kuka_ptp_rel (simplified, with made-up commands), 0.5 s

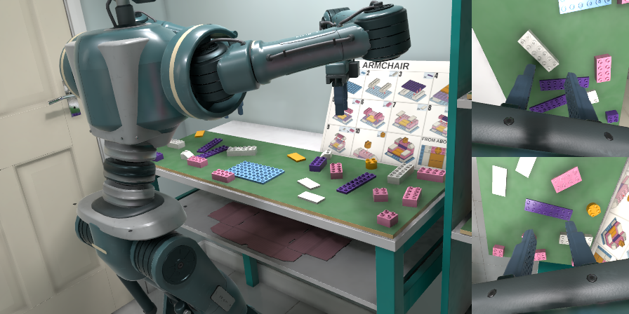R joints 104 58 -100 110 -82 90 -61, 428 -264 215, -1 0 -100, 93 37 -1, 39. L joints 106 35 -112 108 -81 75 -45, 430 132 164, 0 1 -100, -92 40 0, 39. Torso joints 407. Base. Camera -535 -880 531, 64 68 -35, 69 -71 -12

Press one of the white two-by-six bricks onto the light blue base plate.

R: PTP_REL {A1 -4.84, A2 0.56, A3 -4.60, A4 -10.10, A5 -4.00, A6 -7.08, A7 32.69}
L: PTP_REL {A1 -7.00, A2 -2.75, A3 -5.29, A4 -6.43, A5 -5.29, A6 -7.60, A7 37.06}
